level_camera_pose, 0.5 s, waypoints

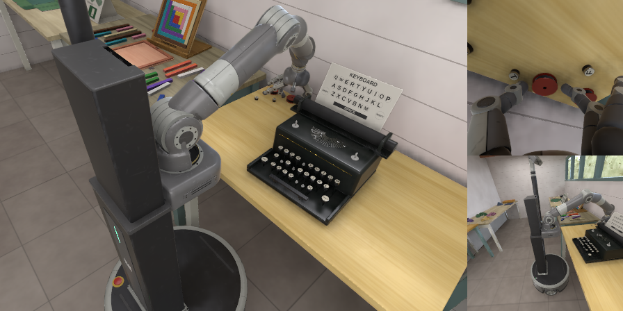R 313 758 1268, 7 95 29, -95 -3 32, 64, tips 0 -45 176, 30 125 157, 0 42 178, -30 125 156. Base. Camera 784, 3 67 74, 100 -5 0
R578690567507595529405497532064t500500500i500500500m500500500r500500500 B500500500

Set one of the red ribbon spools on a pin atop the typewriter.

R578690567507596528405497532048t500506500i500501500m500490500
